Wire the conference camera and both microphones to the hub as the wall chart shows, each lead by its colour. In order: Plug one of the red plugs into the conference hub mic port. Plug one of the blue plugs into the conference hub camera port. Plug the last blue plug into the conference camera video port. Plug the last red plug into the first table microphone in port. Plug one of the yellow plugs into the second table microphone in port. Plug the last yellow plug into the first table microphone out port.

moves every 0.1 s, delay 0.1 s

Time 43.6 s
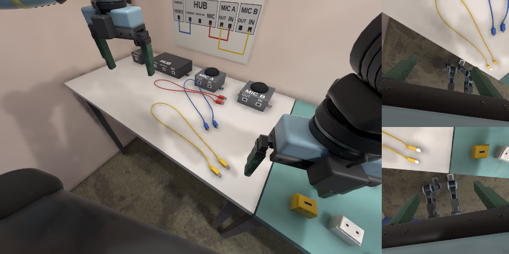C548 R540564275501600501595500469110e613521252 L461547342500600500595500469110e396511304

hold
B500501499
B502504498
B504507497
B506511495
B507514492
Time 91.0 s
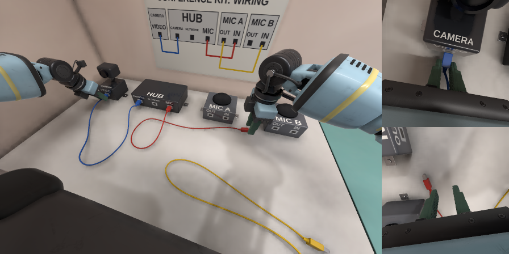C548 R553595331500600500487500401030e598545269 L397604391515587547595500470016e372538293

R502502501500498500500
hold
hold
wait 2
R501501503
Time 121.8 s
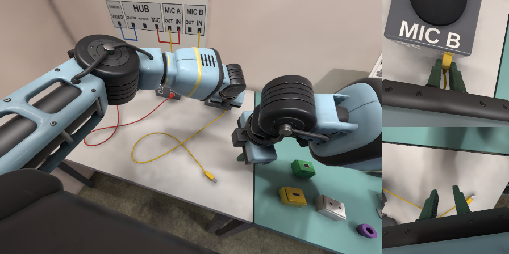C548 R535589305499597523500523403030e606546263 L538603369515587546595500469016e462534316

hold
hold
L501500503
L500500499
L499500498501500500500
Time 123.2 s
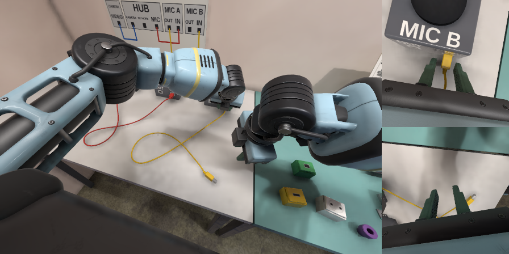C548 R534589305500597523498523403030e605546263 L538603368515587548595500469036e460532315

R488504492495514500500 L482474492500500499500e477477503
R486505490495517500500 L468474493499500497500e461475505
R486505489494518501500 L457479494497500493500e442480505
R485505490494518501500 L451486493495500489500e431488503
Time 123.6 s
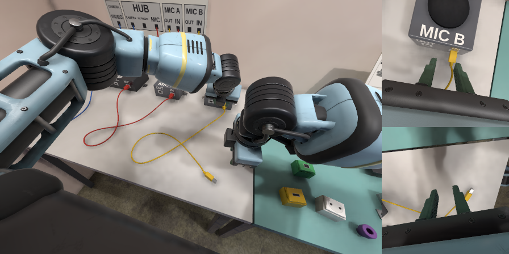C548 R529591301503599515476516404030e599548268 L529592365519586547595497469036e443523317

R485505490495518501500 L449490492495500486500e425495498
R485506490495518502500 L450491491495500485500
R485505490495518503500 L460493490495500486500
R485504490495518503500 L473493491496500489500
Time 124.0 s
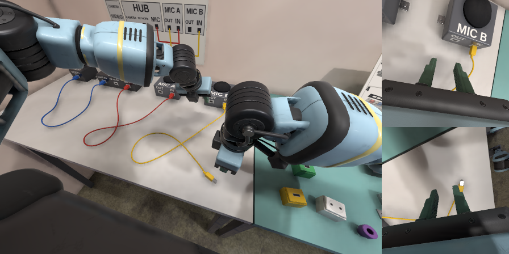C548 R523594297503600506450507414030e593550271 L507587362536584541592475470036e413523315

R487505491495516503500 L486497494497500494500
R489504493496512502500
R494502497498507501500
L500500500500500500500
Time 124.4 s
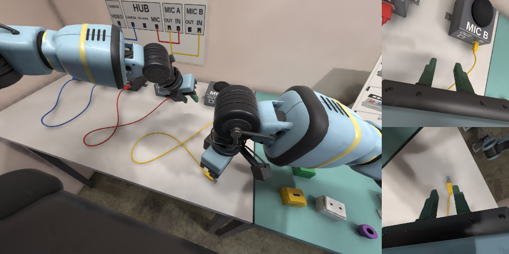C548 R517595293501600500433500426030e590553272 L502586360543582538590467471036e407524313

hold
L500500500
hold
R500500500
R500499499
R499499498
hold
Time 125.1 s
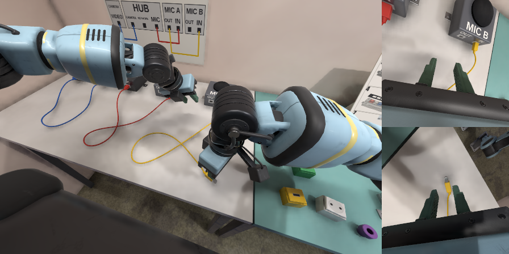C548 R517595293500600499432500427030e590553272 L502586360543582539590467471036e407524313

hold
hold
R500512498
R500523497
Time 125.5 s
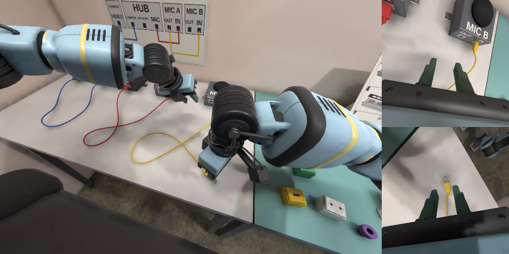C548 R517597293500600499432500427030e590554272 L502586360543582539590467471036e407524313

R500527497501500501500
R500524498
R500520499
R500515500
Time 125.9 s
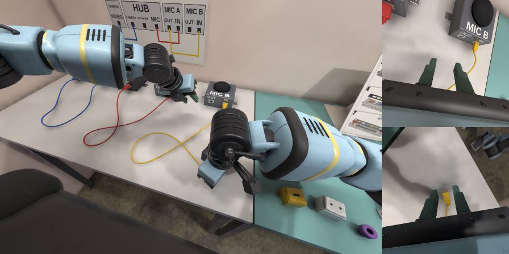C548 R516607292500600500432500426030e591560270 L502586360543582539590467471036e407524313

R500509500
hold
hold
R501502500499500500470
hold
